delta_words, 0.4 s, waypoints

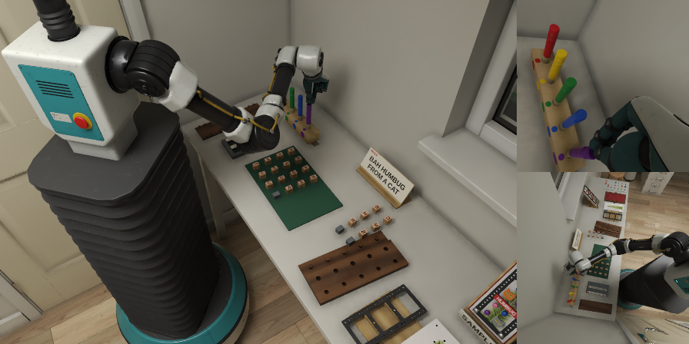R 118 923 1170, -6 98 -17, 34 18 92, 0, tips 14 45 123, 23 49 125, 6 52 125, -10 43 57, -22 42 51. Base. Camera 1850, -5 74 67, 100 7 0

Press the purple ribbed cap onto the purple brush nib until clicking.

R left 1 down 4 near 3 tipnear 1 tipleft 1 open 17t501480501i503522502m501519501r500497505l501498505 B500500500
